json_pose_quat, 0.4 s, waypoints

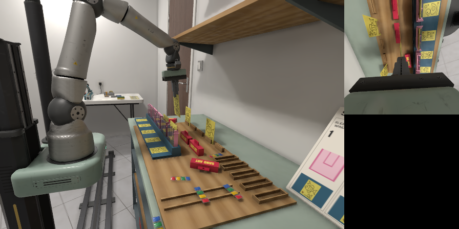R 483 164 238, 12 0 -99, -99 -4 -12, 0. Base. Camera 219 -665 364, 28 93 -26, 96 -28 3
{"arm": {"position": [0.483, 0.164, 0.238], "rotation": [0.041, -0.718, 0.693, -0.044], "gripper": 0.000}, "base": [0.000, 0.000, 0.000]}

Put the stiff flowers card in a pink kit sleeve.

{"arm": {"position": [0.422, 0.237, 0.247], "rotation": [-0.001, -0.722, 0.692, -0.002]}}
